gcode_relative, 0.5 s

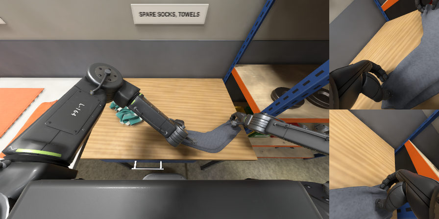R 422 -392 841, 0 1 -100, 96 -27 -1, 26, tips 13 20 104, 20 59 105, 5 59 105, -9 34 54, -19 34 48. L 371 -80 841, -1 1 -100, -97 25 1, 26, tips 12 -20 105, 20 -59 105, 6 -59 105, -9 -34 55, -18 -33 49. Base. Head 0 55. Camera 125 -2 1404, 57 0 -82, 0 -100 0

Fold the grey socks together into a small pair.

T1 G91 G1 X1.2 Y1.2 Z34.1 A-0.2 B-0.2 C2.2 S43.5
T1 M100 (thumb) -0.1 -10.6 0.0
T1 M100 (index) 0.0 10.5 0.0
T1 M100 (middle) 0.1 9.6 -0.1
T1 M100 (ring) 0.0 0.0 1.3
T1 M100 (little) 0.6 -0.1 1.2
T2 G91 G1 X7.6 Y17.3 Z36.1 A-0.7 B-0.7 C-3.2 S44.9
T2 M100 (thumb) -0.3 11.3 0.2
T2 M100 (index) -0.7 -10.8 -0.2
T2 M100 (middle) 0.1 -11.4 0.5
T2 M100 (little) -0.6 0.1 1.0
